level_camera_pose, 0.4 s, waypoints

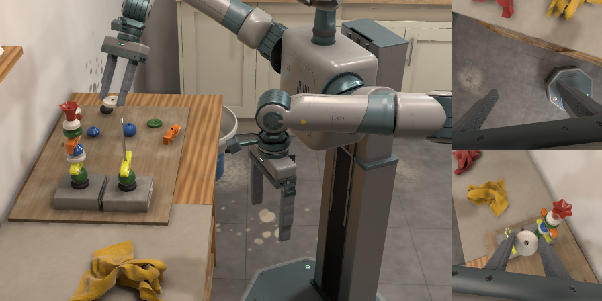R -318 836 1631, -27 85 -45, -86 0 52, 52. L 96 870 1139, 0 100 0, -38 0 92, 128. Base. Camera 2018, 0 52 85, 100 0 0
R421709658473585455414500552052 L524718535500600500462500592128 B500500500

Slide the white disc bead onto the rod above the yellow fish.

R428707644473585454413500550042
